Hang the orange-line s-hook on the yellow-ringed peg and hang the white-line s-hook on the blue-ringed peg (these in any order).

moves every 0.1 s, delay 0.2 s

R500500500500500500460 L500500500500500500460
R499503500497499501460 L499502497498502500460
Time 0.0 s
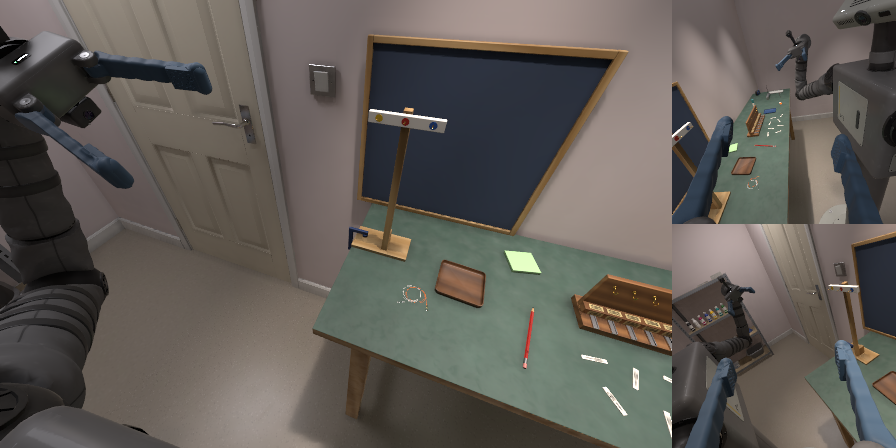C542 R578526269425522562566524571124e641594232 L459526317594518471467533412124e391594312

R497507501493498501460 L498504491494506500460
R493515501484495503500 L496508482488513500460
R488523502475492505500 L493511472481520499460
R485530502467489506460 L488510466476525497460
R484533502463488507462 L483506465473528495460
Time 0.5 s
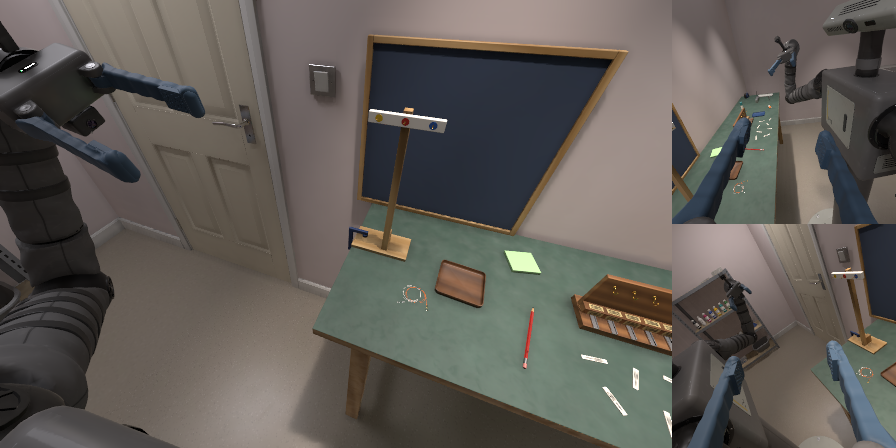C542 R576529269422527556563534570092e641593231 L458527313591515461458525412084e393596312

R483534502462487507500e499503499 L479497470471528492477
R483534501462487507500e497506502 L477489477469526489500
R483532499461487506500e497505503 L479481488467522486500
R485529495461487504500e498503503 L481475499466518485500
R486526491461486503500 L487471513464513485500
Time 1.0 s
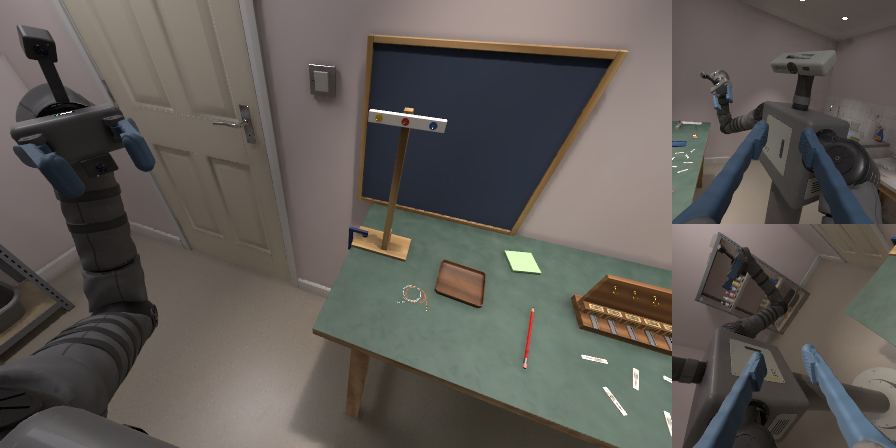C542 R569543270411540520545574550046e641594230 L450527300569482430428497430040e407612308

R487523488461485501500 L493470525462508486500
R488521486461485500500 L503474537460503488500
R489520486462485500500e494507510 L513480547459500492500
R490518485462484500500e491512512 L523489553459496496500
R491515485462483499500e489515513 L532499556460494501500
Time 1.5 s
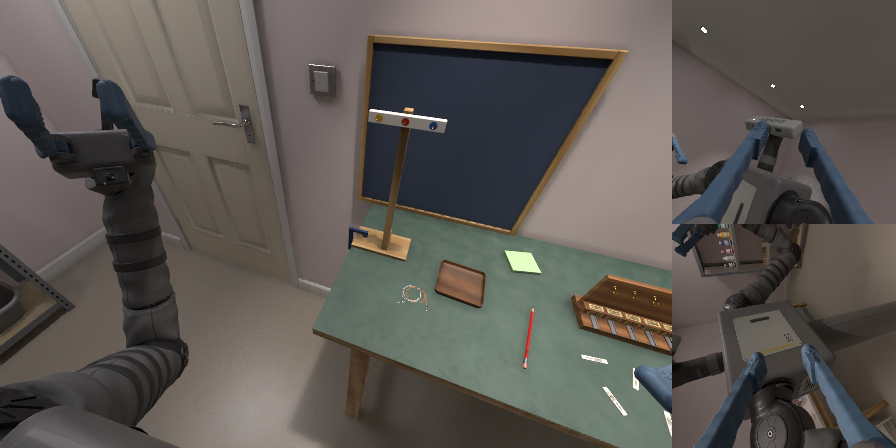C542 R563554266410536476536593506046e640595232 L447515308550433445417480448040e420626298

R494511486463481498500 L539510554463492505500
R497508486464480497500 L543519551466492509500
R499505487465479497500 L546528546470492512500
R500503487465478497500 L548535540473492515500
R501501489466477496500 L549541534476492517500
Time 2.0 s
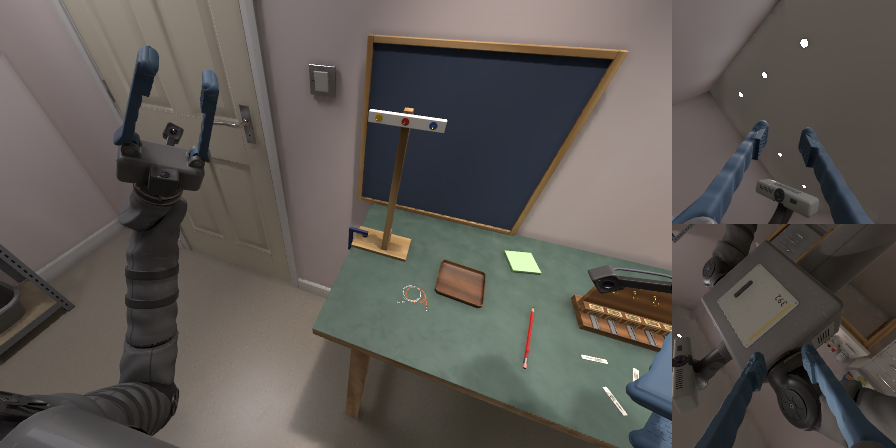C542 R560560259423512437542584465046e635601237 L462517331556417493422451461040e419634283

R503500491467476496500 L548545529478493519500
R505498496468475497500 L547550523480493520500
R507496500468474497500 L545554517482494522500
R509494503469473498500 L543557512484495523500
R510494506470472498500 L542559508486496524500
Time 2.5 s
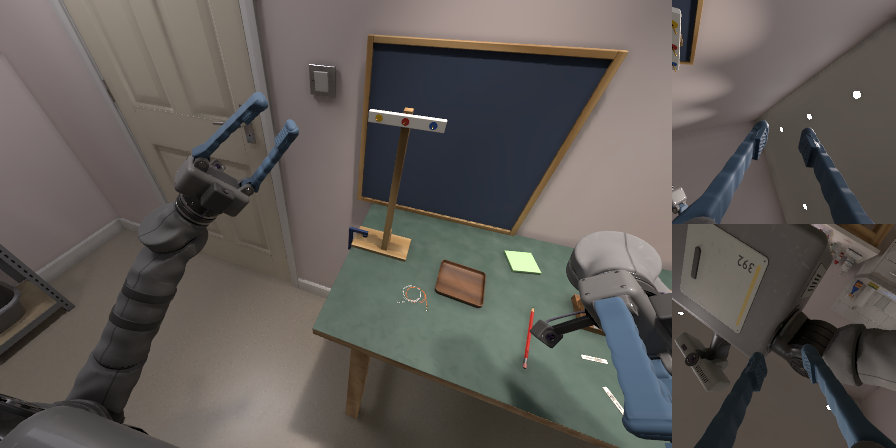C542 R561560256450477417562557447046e629608241 L483535345573436525441423477040e401630274

R510495510471472499500 L539559505488496524500
R510496514473473500500 L534557501490497523500
R509497517475474500500 L529555499492497523500
R509497520477475501500 L523555496493498523500
R509498522478475502500 L517556495494498524500e480425535
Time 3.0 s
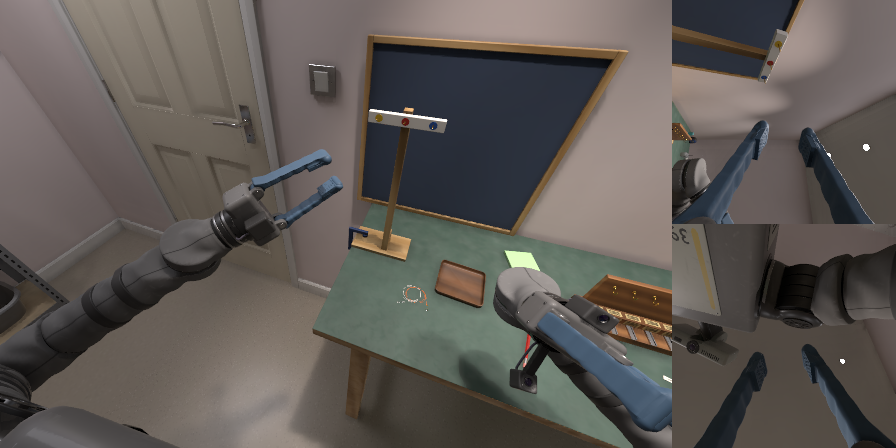C542 R565558259484440421584533458046e622615243 L501560347587469538470405492040e376606280

R508499525478475503500 L513558494495498525500e491442529
R507502529477474503500 L514560492496499526500e501458528
R506504535476473504500 L514563489496500527500e508466530
R505508541475472505500 L513566487496500529500
R502511546474471506500 L508569485498501532500
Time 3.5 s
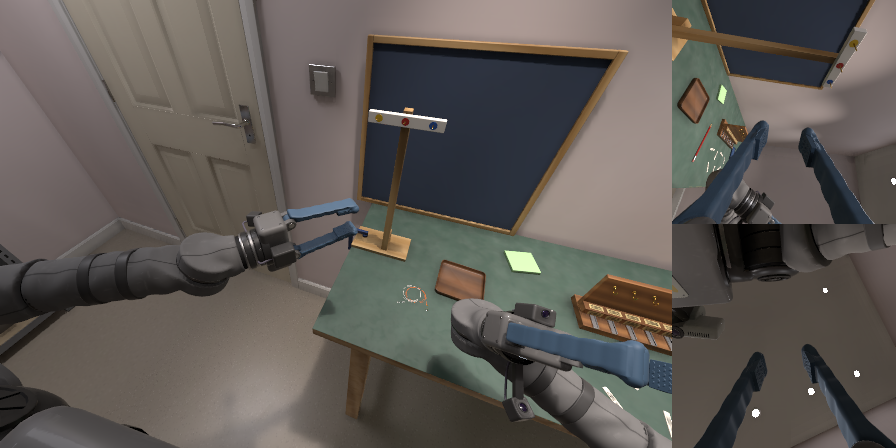C542 R569557270513417446595526483046e618618245 L510584344591503542503400499040e369579295

R500515550472471507500 L502571482500503536500
R496520554471471508500 L496572481502505538500
R492525557470472509500 L492571480504505539500
R488530558470473510500 L488566483505506540500
R485534558469475509500e495496515 L485558487507507540500e540491538
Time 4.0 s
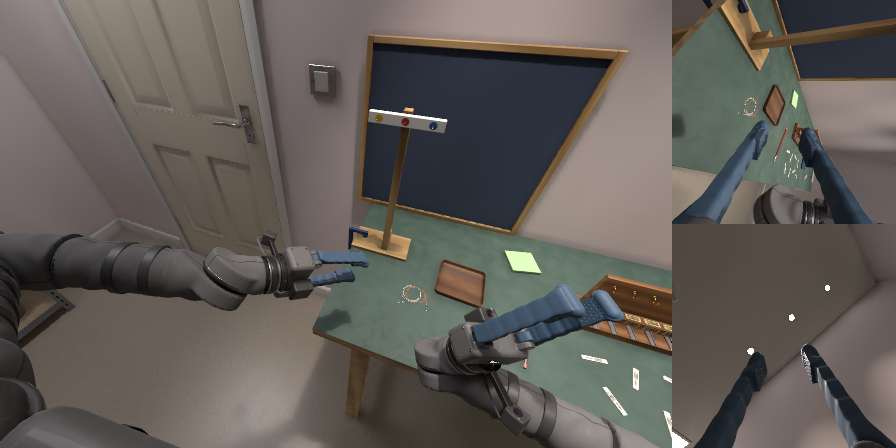C542 R569564292536407494593535513046e616618250 L512614338580545540550413498040e376570308

R483537556469477509500 L481548493510508539500e542489537
R480541553468480508500e497493516 L478538498513510539500
R477544550468482507500e497492517 L476531502515510538500
R474547547467483505500e498488520 L475526505515511537500
R473549544467485504500 L478522505513510533500
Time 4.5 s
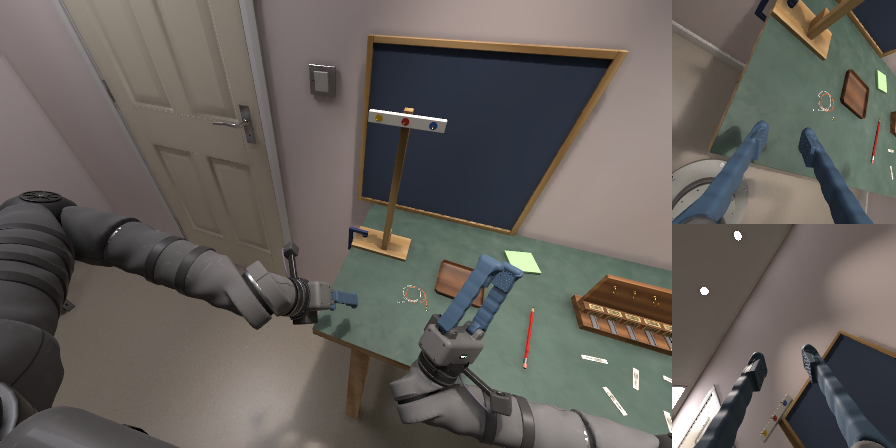C542 R562579316541423548579556523046e613616257 L504636334548577542588457479040e392567323

R472551540466487501500 L483516505510507525500
R472554535464489499500 L490510503507504517500
R473556530462490497500
R475557524461492494500e497477526
R477557517461494490500e497479522
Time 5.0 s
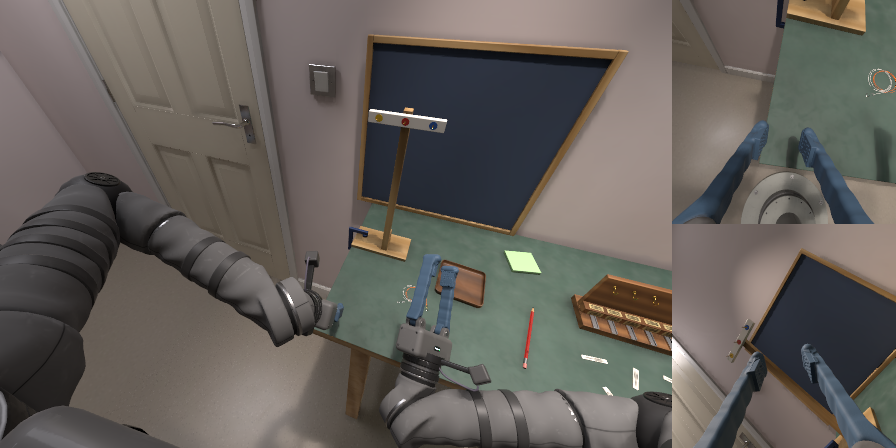C542 R550602334529459586574567507046e611610268 L496644335521583552593498464040e408565332

R481554510461495487500
R486550503461497484500 L500500500
R491543497462498482500e495481519
R496536490463499480500e493483518
R501528485464500478500e491483519
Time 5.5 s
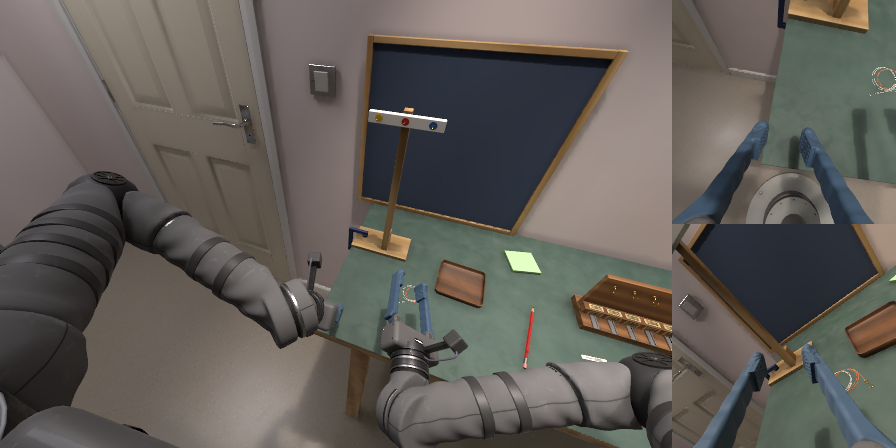C542 R541625340521509597585548478046e609601278 L496644335520583552593500464040e410565333

R504521480466500477500e488480521
R506515480471500479500e486478523
R505509483478500484500e485476523
R504505489486501489500e487478520
Re491485513
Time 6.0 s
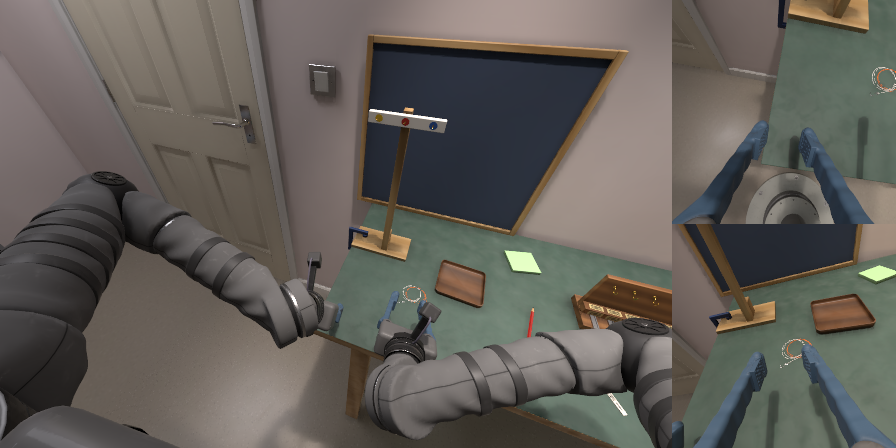C542 R542636333529546584594503465046e605593286 L496644335520583552593500464040e410565333

R502501498497501498500
hold
hold
hold
R500503504
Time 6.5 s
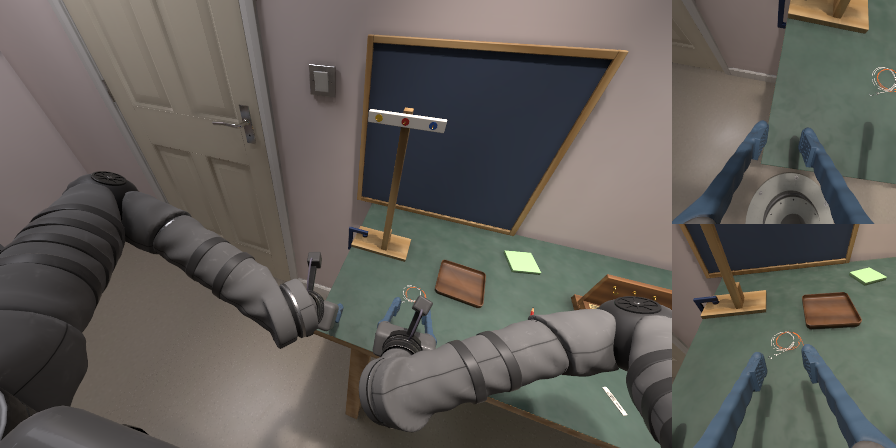C542 R543637331534551579593493465046e602587291 L496644335520583552593500464040e410565333

R501507509501500499500
R502514517502500499500
R503519523503500499500e502523486
R504523527504500499500e501524485
R504523528504500499500
R503519523504500499500
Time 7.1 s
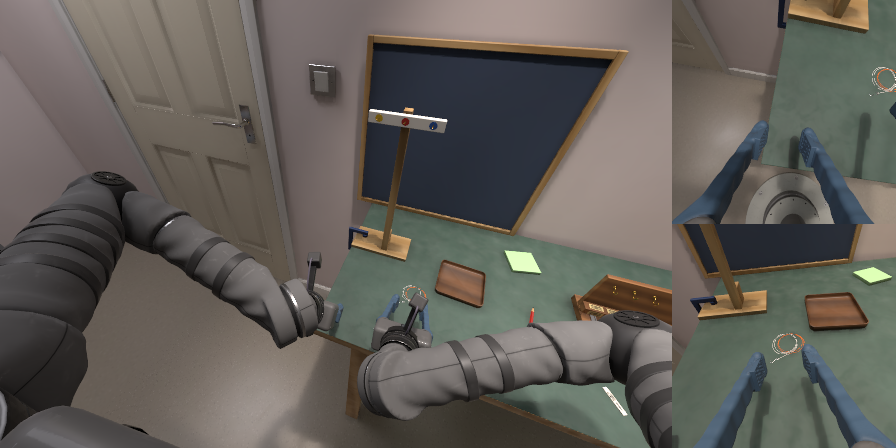C542 R543641336535550580593493464046e603593288 L496644335520583552593500464040e410565333

R502514516
hold
R500504503
R500501501
hold
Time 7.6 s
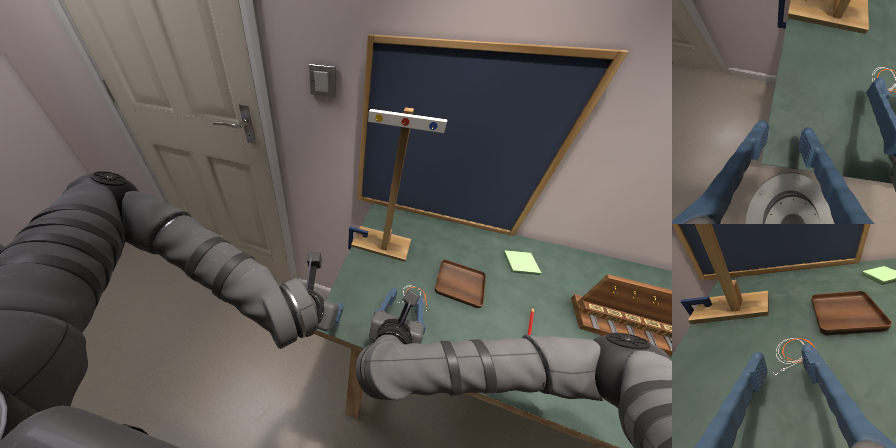C542 R544648345536546581593493463046e602600284 L496644335520583552593500464040e410565333

hold
R503500499500502500500
R507501498500505500500
R512502497500509500500
R516503496500511500500e493496507
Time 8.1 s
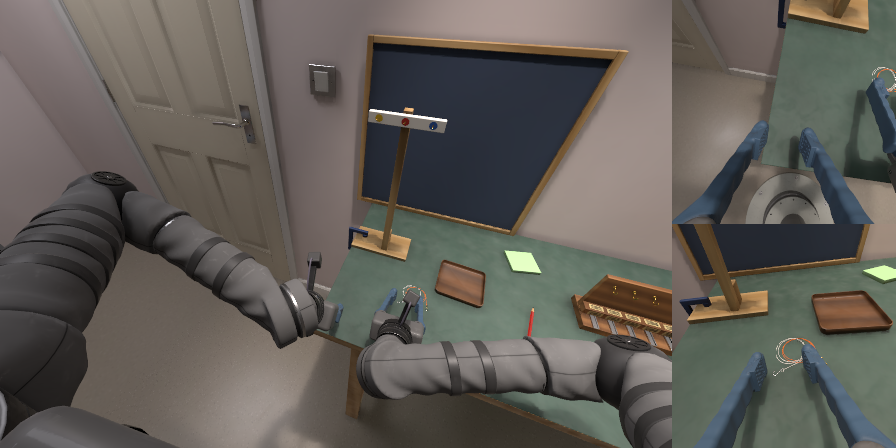C542 R545648345537545581592493462046e602600284 L496644335520583552593500464040e410565333

R517504496500512500500e493494508
R516504496500512500500
R512505498500509500500
R508505500
R504505501
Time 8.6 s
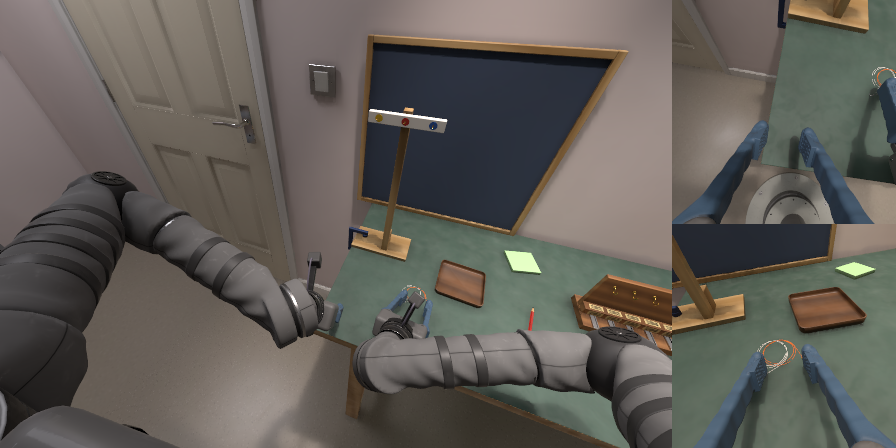C542 R552650343549545574585494448046e600599286 L496644335520583552593500464040e410565333

R502504502
R501503501
R500503500
hold
hold
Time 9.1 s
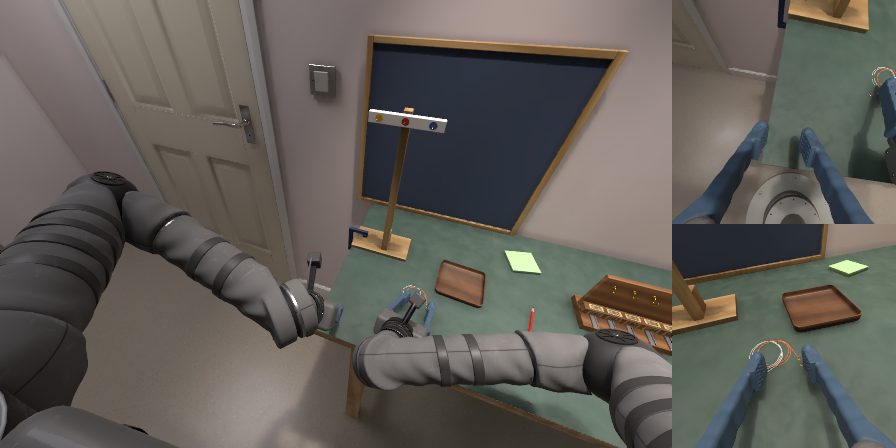C542 R553652344551545573584493445046e599600286 L496644335520583552593500464040e410565333

hold
R500501501500497500500
R499501501500493499500
R498501502500486499500
R497501502500479500500e532501476
R495501503499472500500e543495470
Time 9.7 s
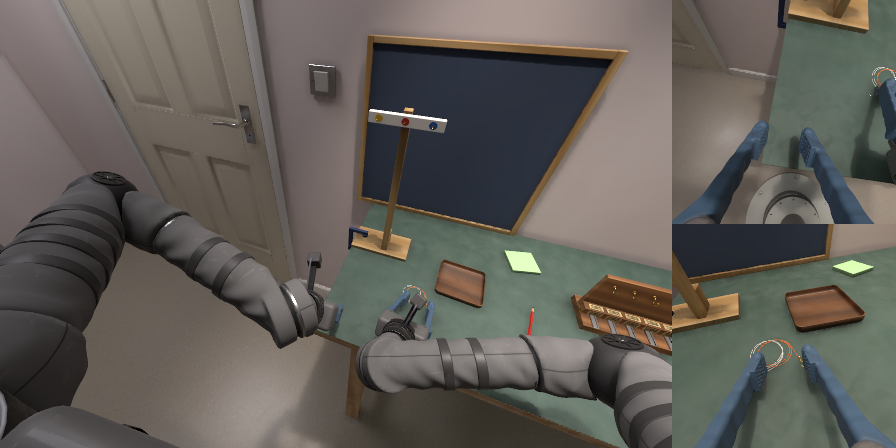C542 R553652344548545576586493450046e601601284 L496644335520583552593500464040e410565333

R493501503499467500500e550487467
R491501503499464500500e551480465
R489501502500463501500e549474467
R488501501500463501500e544470470
R487501501499463501500
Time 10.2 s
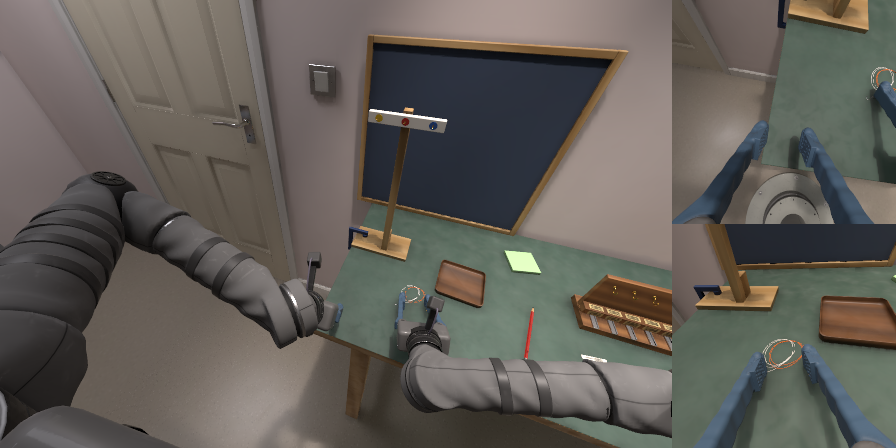C542 R551652346512545589599492490046e618598273 L496644335520583552593500464040e410565333

R486501500499463500500
R486501499499463500500
R485501498499462500500 L501501498
R483501497499462501500 L502501496
R482501496499463501500 L504502492
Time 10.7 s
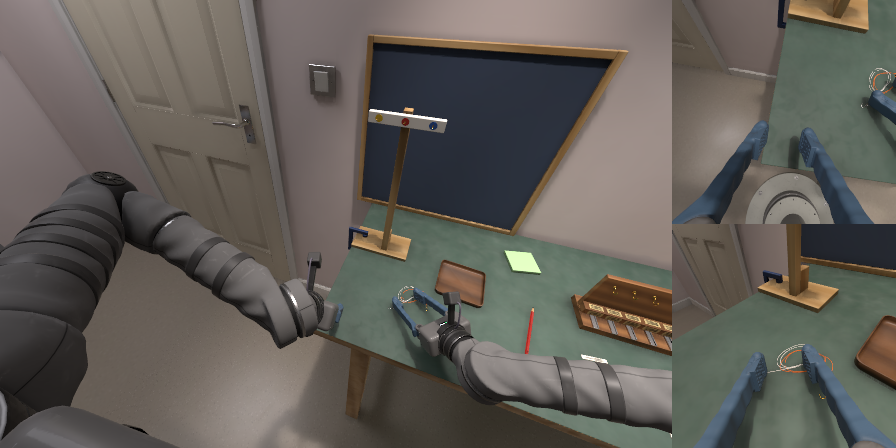C542 R545652347465545582590492542046e634585262 L496644335520583552593500464040e410565333

R480501494499464500500 L506503488
R480501492499468499500 L508504484
R478501489500472500500e493514502 L510505481
R477502487500479500500e492515503 L511506479500501500500
R475502484500486500500e493510505 L512506478
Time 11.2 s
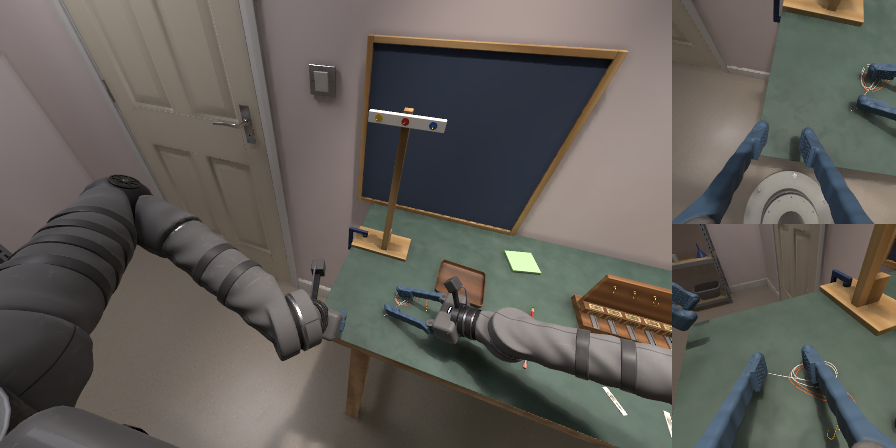C542 R536652345429545554557493582046e636581260 L498645331520583552593500464040e414567334

R474501483 L512505478
R473502481500497500500 L511505478
R473502481 L511505479
R473502481 L511506479
R475502483 L510505481
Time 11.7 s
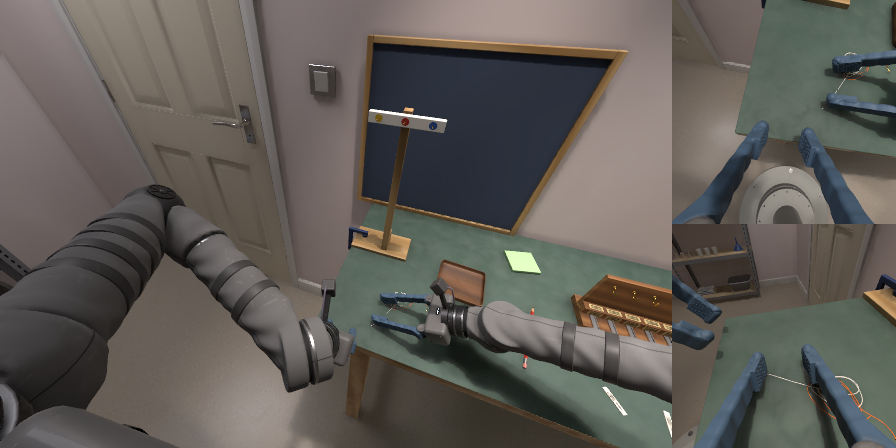C542 R526652338421545541543493590045e634584263 L503648321521583552593500464040e424573336

R478502486 L509504484
R482502489 L506503488
R488502493 L504502492
R493502495
hold
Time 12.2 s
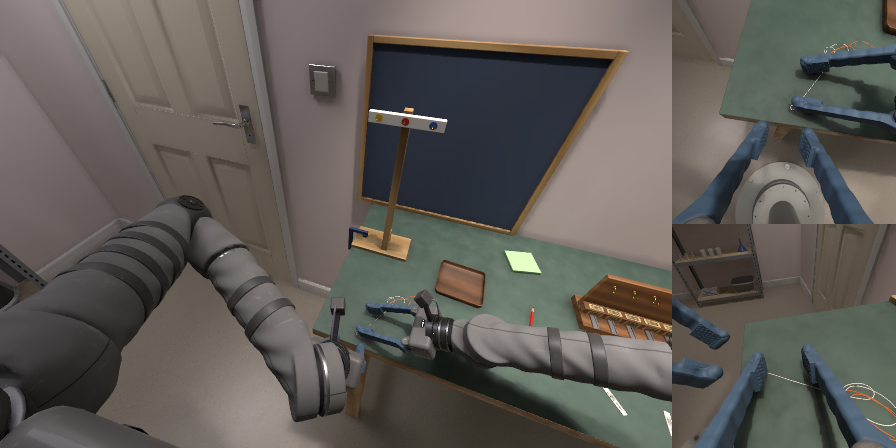C542 R517652332421545541543493590045e631581268 L507650314521583552593500464040e434578336

hold
R499502500
hold
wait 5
R500500501 L497502503498503501500
R500499501 L493503506497507502500
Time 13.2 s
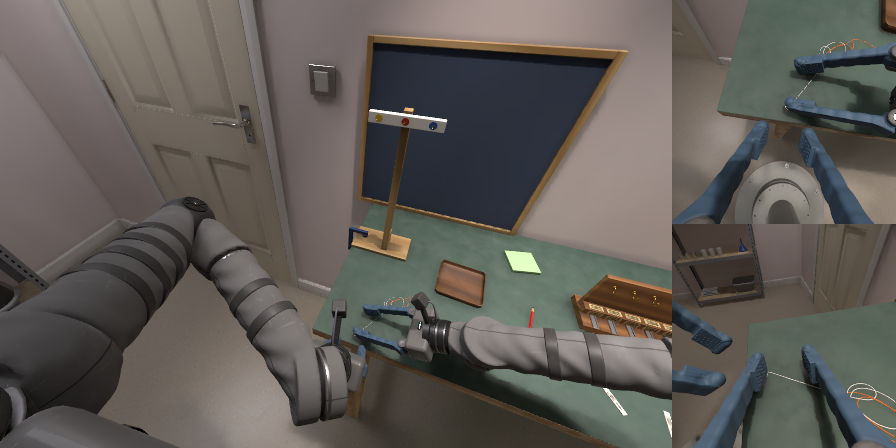C542 R516652331421545541543493590046e631580269 L507650313520583552593500464040e435579336

R499496500500503499500 L485505511494514503500
R499494499500506499500 L479505514492520504500
R498493497499513499500 L472505516492525504500
R499494495499520499500 L468503516494529503500
R499496493498525498500 L466501515498530501500
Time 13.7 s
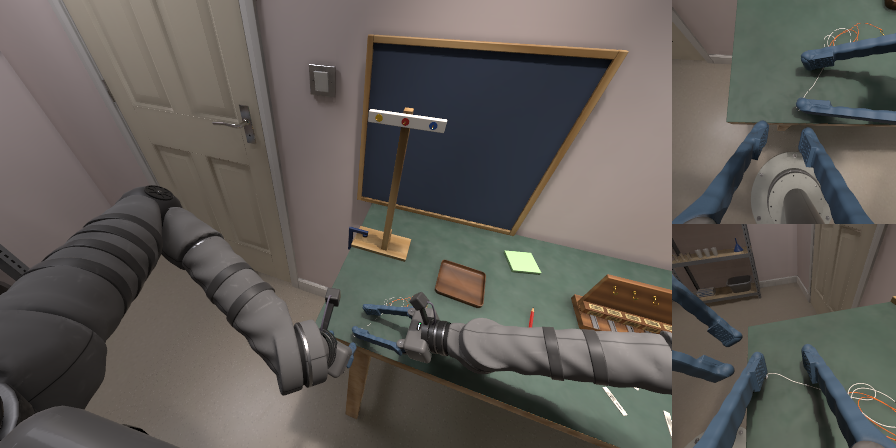C542 R515651331423546544547493588046e630578271 L502652317525587542585501448040e423573336

R500498492498529497500 L465499514501531498500e420477458
R501498492497530497500 L468497513503529494500e420488447
R500499490497530497500 L470495512504527492500e427495442
R500499490497529497500 L478494510504521492500e445498450
R500499491498528497500 L485495507504515493500
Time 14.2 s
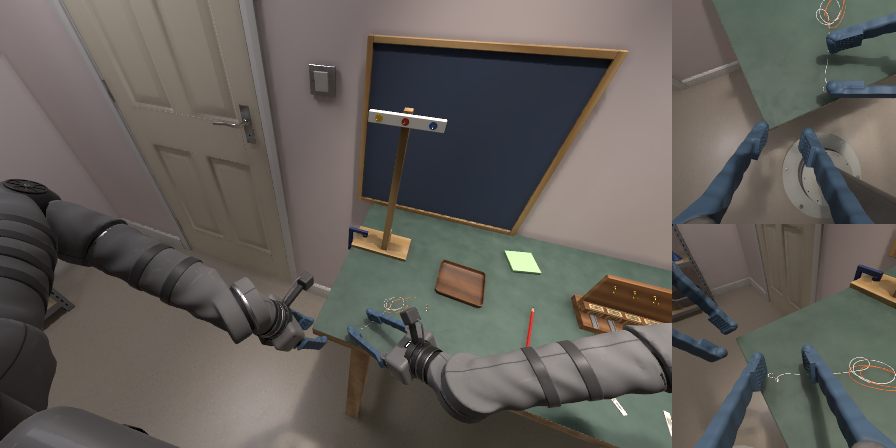C542 R515649328446549569577494564046e624575280 L487652324541587526555500417040e389561322

R500498493498522498500e466524516 L492497504
R500499494499516499500e473517512
hold
hold
R500500500500502500500
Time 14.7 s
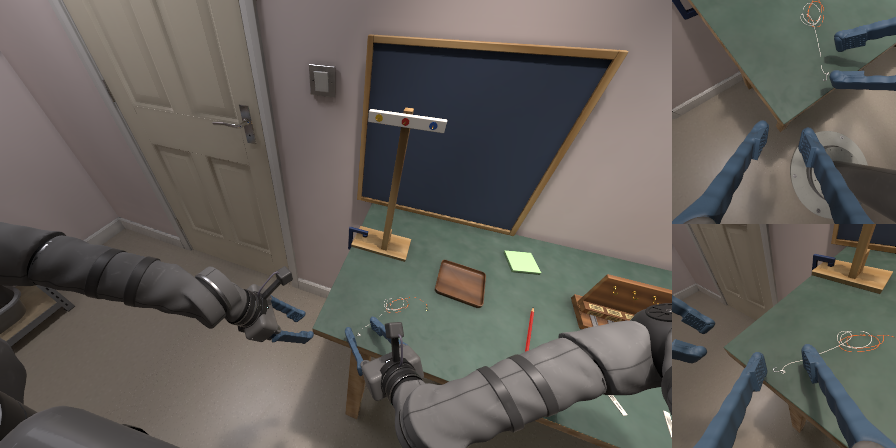C542 R515648324473553580593493536046e611585287 L482650326551583522540500408040e373560307

hold
hold
hold
R503500504
R506501508
R512502513
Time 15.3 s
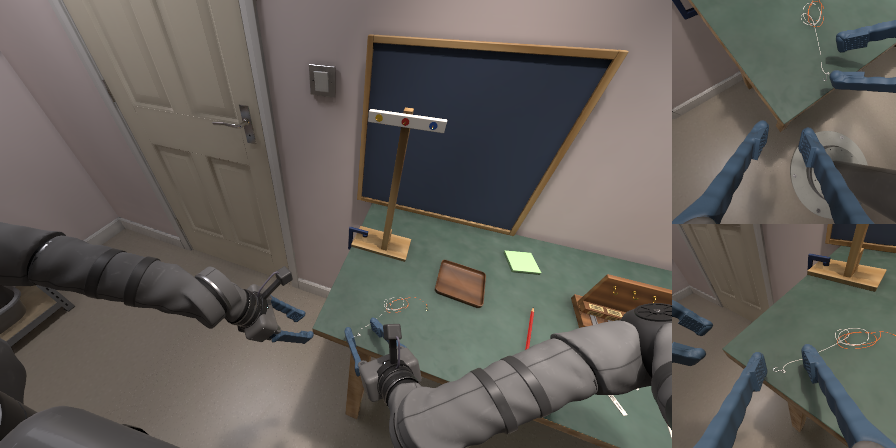C542 R515648324475553581594493533046e608586288 L482650326551583522540500408040e373560307

R515503516
R516503517
R514503516e512491495
R509505511
R505506506
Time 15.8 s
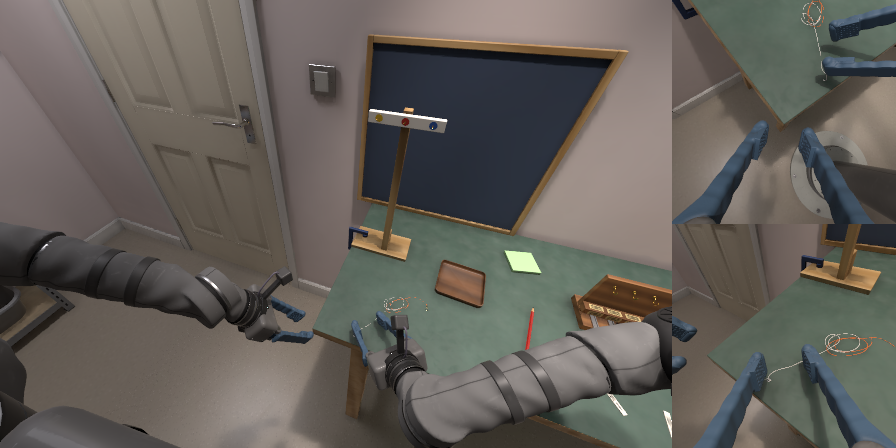C542 R520649329475553581594493533046e613584285 L482650326551583522540500408040e373560307

R501507501
R501506500
R501505499
hold
R503501497
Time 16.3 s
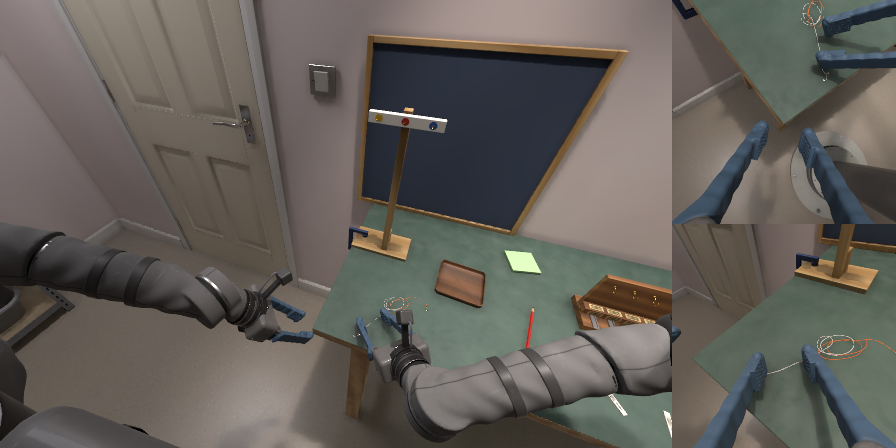C542 R522652332475553581594493533046e615584284 L482650326551583522540500408040e373560307

R506501495
R508501493
R508501492
R508501492
R508501492e506498496
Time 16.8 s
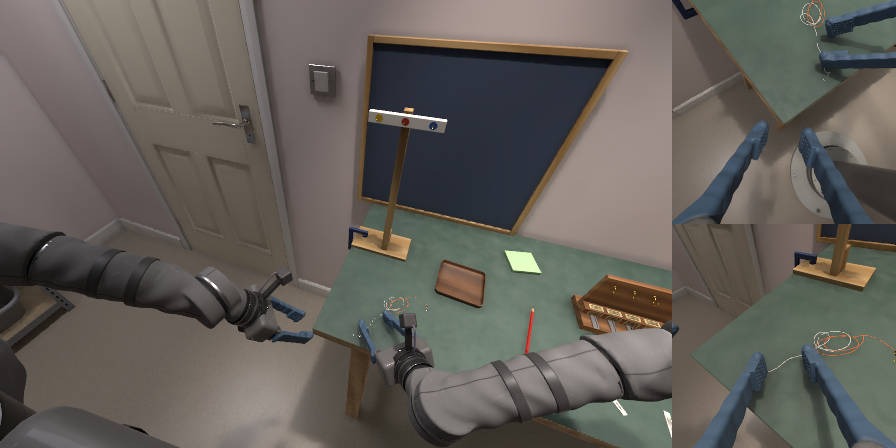C542 R524652331475553581594493533046e616584283 L482650326551583522540500408040e373560307

R507501494
R506500496
R504499497
R500496498
R487493495
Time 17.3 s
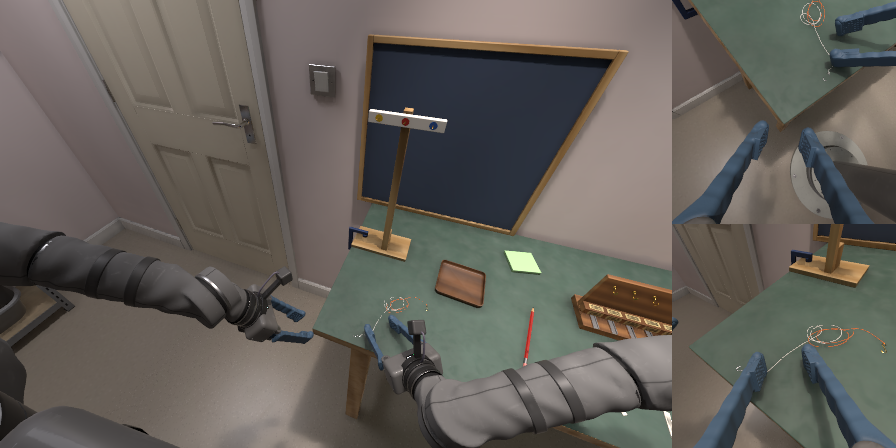C542 R527652328475553581594494533046e619583281 L482650326551583522540500408040e373560307

R474491492
R467492490e470510520
R468494491
R478496494
hold
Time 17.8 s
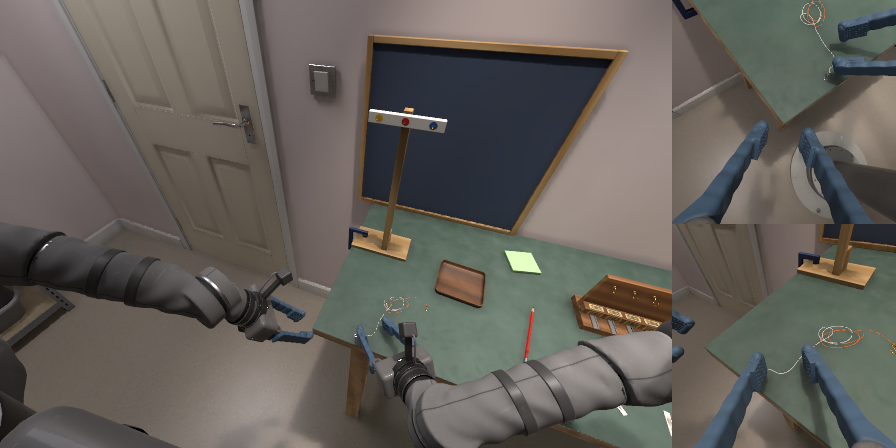C542 R521649325475553581594493533046e614585284 L482650326551583522540500408040e373560307

R497499499
hold
hold
R503501501
R506501503
R511503506
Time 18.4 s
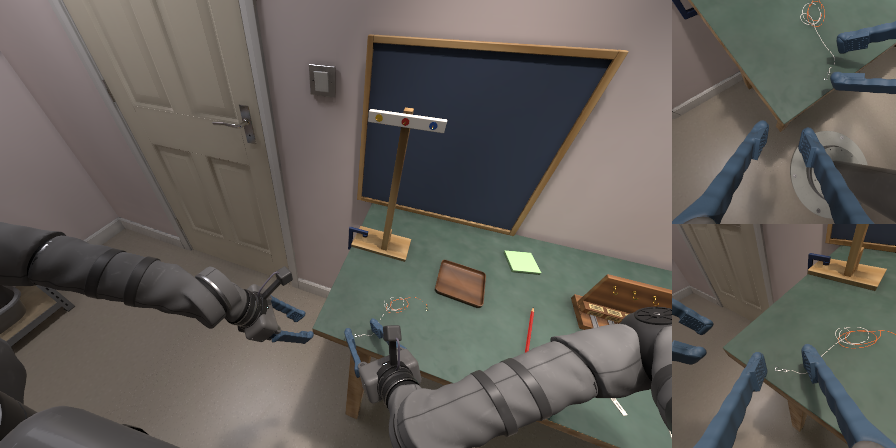C542 R515648324475553581594493533046e609587287 L482650326551583522540500408040e373560307

R515503508
R516504509
R516504509e514492493
R511505507
R507505505
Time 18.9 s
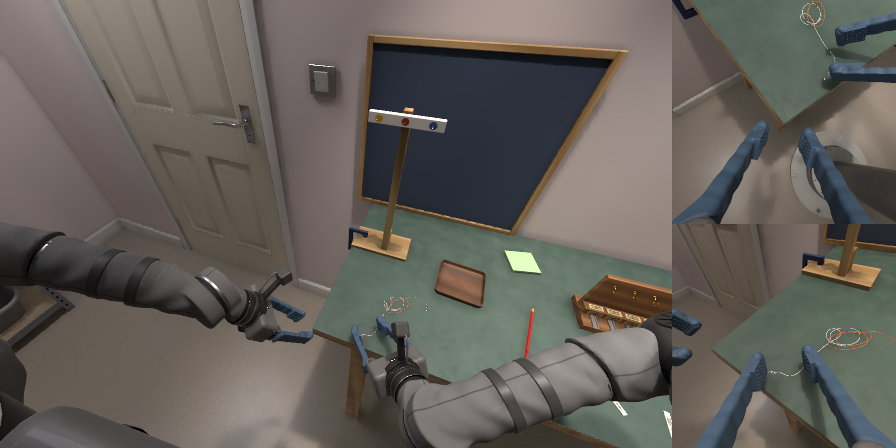C542 R520650326475553581594493533046e613586285 L482650326551583522540500408040e373560307

R503505502
R501504501
R500504501
hold
hold
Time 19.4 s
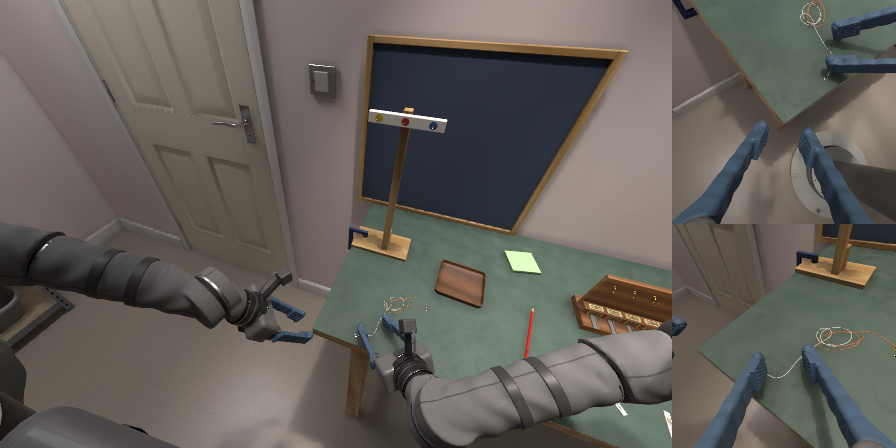C542 R523652328475553581594493533046e616585283 L482650326551583522540500408040e373560307

hold
R500501500
hold
L500500501500501500500
R499501500500501500500 L500501501500502500500
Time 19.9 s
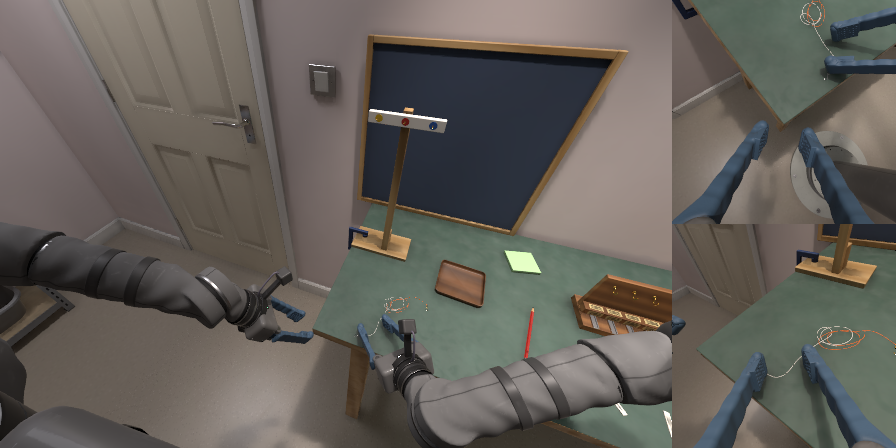C542 R523652328475553581594493533046e616585283 L482650326551583522540500408040e373560307

R497501500500502500500 L500501501500504500500
R495501501500504499500 L499501501500506500500
R492501501500506499500 L499501502500508500500
R489501502500507500500 L499501502500508500500
R487501502500507500500 L499501502500506500500
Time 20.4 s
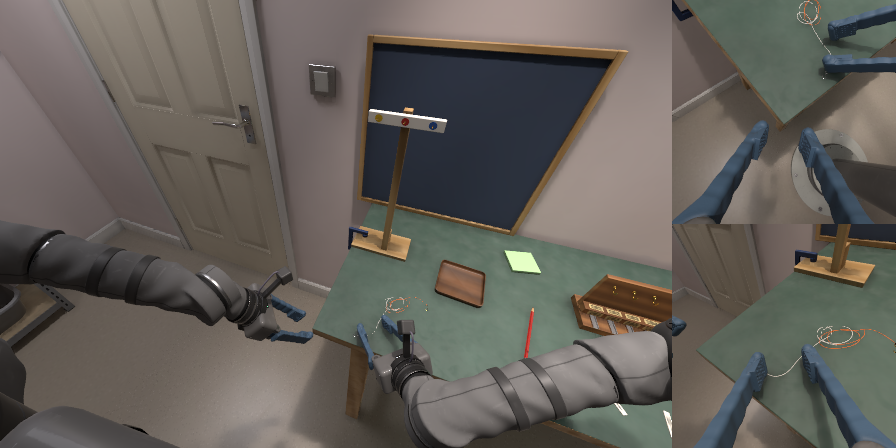C542 R522652328477553582595493531045e614586284 L482651326552583520536500407040e373559307

R484501502500506500500e473509513 L500500501
R481501503 L500500500500502500500
R480501504
R479501504500501500500
R479501504
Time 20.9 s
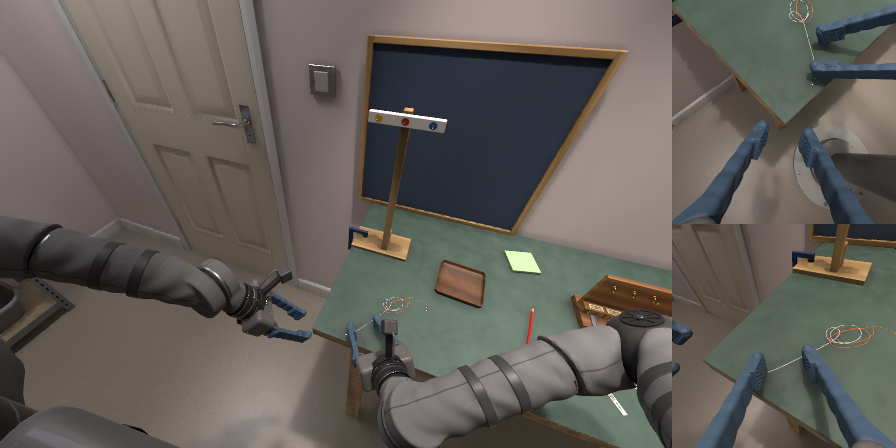C542 R516652329484553583597493523045e605590288 L481651327553583516529500404040e374557308

R479501504e477504510
R479501504
R479501505
R479501505
R480501505
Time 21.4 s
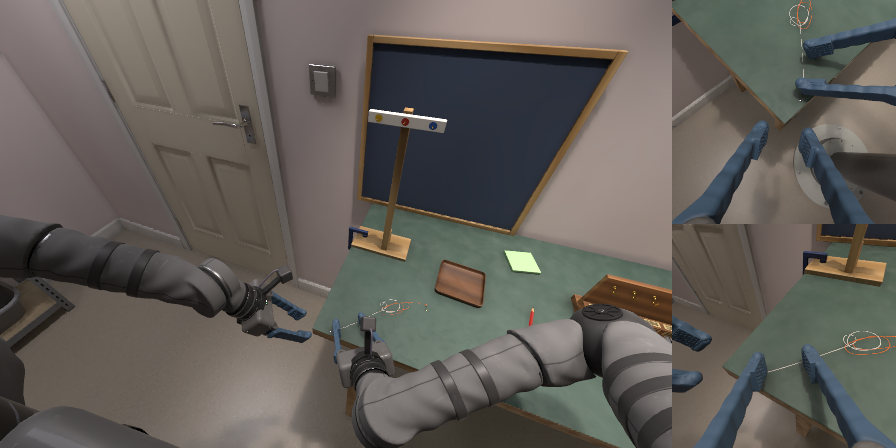C542 R507652331485553584597494522045e595593292 L481651327553583516528500404040e374557308

R481501504e480502506
R484501503
R488501502
R492501502
R495501501
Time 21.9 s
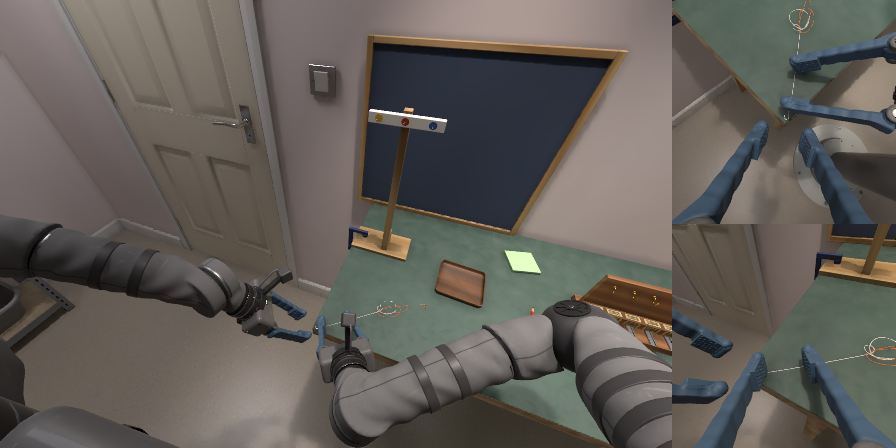C542 R499652333485553584597494522045e587594295 L481651327553583516528500404040e374557308

hold
hold
hold
hold
hold
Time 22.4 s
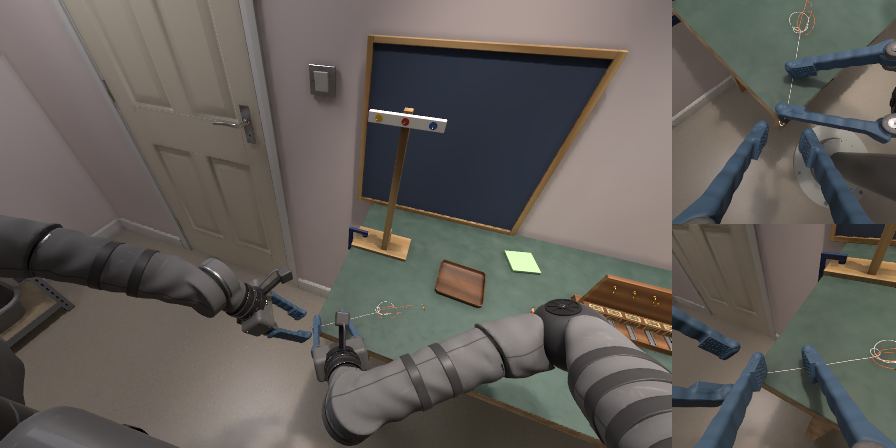C542 R497652333485553584597494522046e586595295 L482651327553583516528500404040e374557308

hold
R499501500 L500503501500500499476
R498501500 L500507502
R496501499 L500512503
R494501498 L500515503
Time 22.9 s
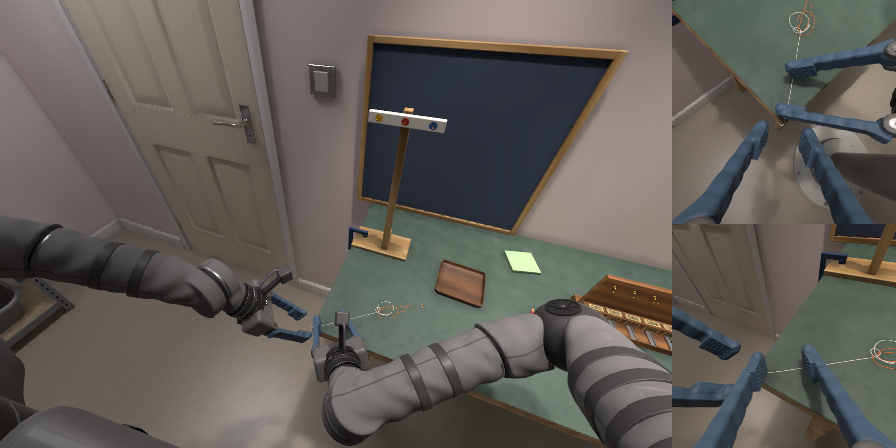C542 R497652333485553584597494522046e585595295 L482651327554583516528500404040e374557308

R495501498 L502514503
R496501499 L503511503500500501500
L504508502500500502500
L504505501
hold
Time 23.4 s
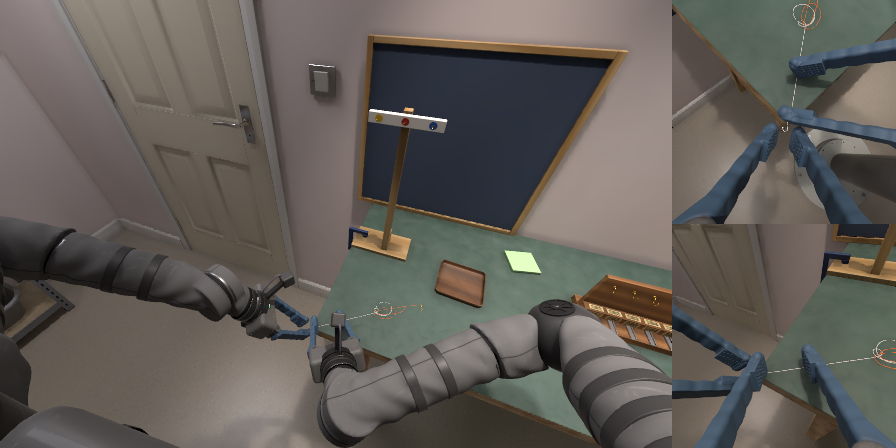C542 R495652332485553584597494522046e584595295 L482657328554583516528500404016e376560310

L501501501
hold
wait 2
L501500499
hold
L501499499
